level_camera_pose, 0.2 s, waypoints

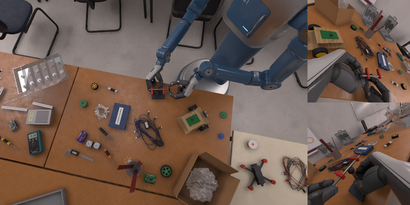R 29 1159 380, 30 50 -81, -94 -1 -35, 7, tips 21 50 176, 34 76 178, 9 79 177, -15 61 80, -31 59 72. L 115 1090 379, -88 45 15, -3 -38 92, 24, tips 21 -44 176, 34 -90 178, 9 -89 177, -14 -57 91, -31 -57 80. Camera 1977, 0 97 25, 100 0 0
R507790345530550419406499465007t500500500i500500500m500500500r500500500l500500500 L529773345412545515497462592024t500500500i500500500m500500500r500500500l500500500

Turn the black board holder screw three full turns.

R507790345531550419407499464000t501515495i498494498m499491496l501499501 L529773344412538529498436577024t500500501i499499500r500500503l501500502
